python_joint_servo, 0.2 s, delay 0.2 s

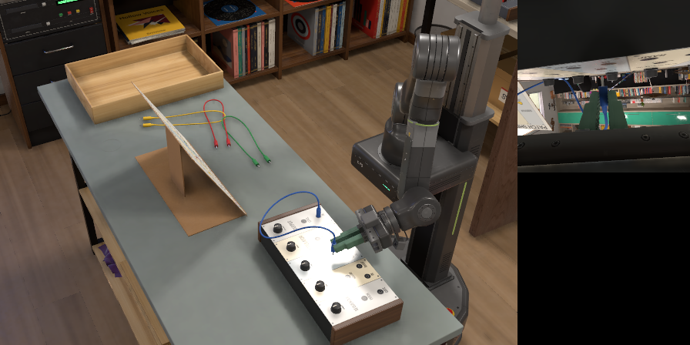R joints -50 50 113 -107 64 -18, 515 277 972, 90 -25 -34, 27 96 0, 11. Torso joints 492. Base. Camera 1241 1157 2118, -39 -67 -63, -87 50 0
arm.servo_j([-0.874, 0.868, 1.964, -1.871, 1.111, -0.309])
arm.gripper.move(0.011)
torso.move(0.492)
base.move(0.000, 0.000, 0.000)

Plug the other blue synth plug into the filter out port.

arm.servo_j([-0.873, 0.880, 1.960, -1.875, 1.113, -0.299])
arm.gripper.move(0.000)
